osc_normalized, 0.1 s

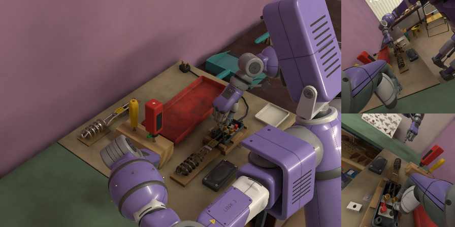R 436 -50 903, 0 0 -100, 3 100 0, 0, tips 15 38 123, 15 61 124, 7 44 70, -10 40 62. L 330 359 982, 0 0 -100, -36 93 0, 0, tips 21 -44 80, 17 -46 124, 6 -44 75, -10 -40 66. Base. Camera -335 856 1926, 58 -50 -64, -64 -77 2

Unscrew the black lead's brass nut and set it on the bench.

[0.000, 0.003, -0.001, 0.006, 0.001, 0.321, 1.00, 0.000, 0.006, 0.001, 0.003, -0.012, 0.000, 0.000, 0.000, -0.006, 0.000, 0.000, -0.011, 0.000, 0.000, 0.000, 0.000, 0.000, 0.000, 1.00, 0.000, 0.000, 0.000, 0.000, 0.000, 0.000, 0.000, 0.000, 0.000, 0.000, 0.000, 0.000, 0.000, 0.000, 0.000]
